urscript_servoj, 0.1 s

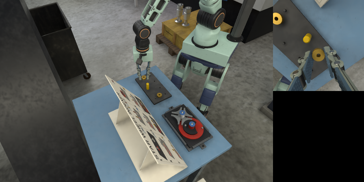R joints 16 23 -12 121 8 36 -72, 397 -182 964, 1 0 -100, 63 -78 1, 27. Torso joints 412. Base. Camera 961 246 1655, -49 -43 -76, -59 80 -7
servoj([0.2817, 0.4071, -0.2037, 2.1032, 0.1324, 0.6351, -1.2534])
rq_move(205)
set_torso([0.412])
set_base([0.000, 0.000, 0.0000])

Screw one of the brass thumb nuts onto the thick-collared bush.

servoj([0.2516, 0.3405, -0.1429, 2.1008, 0.0738, 0.6970, -1.3737])
rq_move(253)
